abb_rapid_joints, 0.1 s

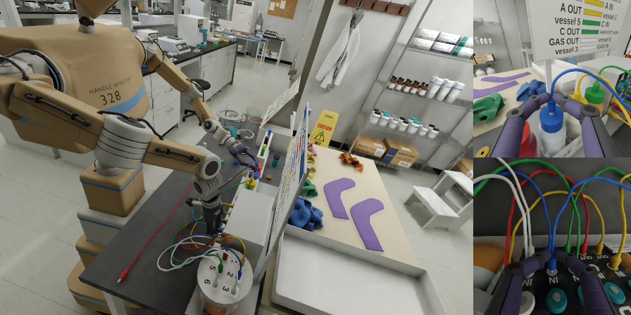R joints 84 13 -118 62 -50 4 60, 507 -180 96, 18 11 -98, 11 99 13, 2, tips 0 -9 146, 0 9 146. L joints 44 29 -82 64 20 6 151, 599 137 171, 80 -58 -17, -59 -81 0, 1, tips 0 9 146, 0 -9 147. Torso joints 617. Base. Camera 563 -672 752, -5 82 -57, 97 17 16
T_ROB_R: MoveAbsJ [84.0,13.4,-117.8,61.9,-49.6,3.5,59.9], vmax, fine, tool0;
T_ROB_R: g_MoveTo 1.5;
T_ROB_R: Set_thumb [0.0,-8.9,146.0];
T_ROB_R: Set_index [0.0,9.2,146.4];
T_ROB_L: MoveAbsJ [43.8,29.0,-81.7,64.2,20.1,6.4,150.8], vmax, fine, tool0;
T_ROB_L: g_MoveTo 1.4;
T_ROB_L: Set_thumb [0.0,8.5,146.2];
T_ROB_L: Set_index [0.0,-9.4,146.9];
Set_torso [617.3];
Set_base [0.0,0.0,0.0];

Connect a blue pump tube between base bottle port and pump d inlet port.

T_ROB_R: MoveAbsJ [84.4,13.5,-117.6,61.7,-49.8,3.7,59.9], vmax, fine, tool0;
T_ROB_R: g_MoveTo 0.0;
T_ROB_R: Set_thumb [0.0,-2.9,144.1];
T_ROB_R: Set_index [0.0,1.3,143.4];
T_ROB_L: MoveAbsJ [43.5,29.2,-81.7,64.2,20.1,6.5,150.8], vmax, fine, tool0;
T_ROB_L: g_MoveTo 0.0;
T_ROB_L: Set_thumb [0.0,2.5,143.2];
T_ROB_L: Set_index [0.0,-0.5,142.9];
Set_base [0.1,0.0,0.0];
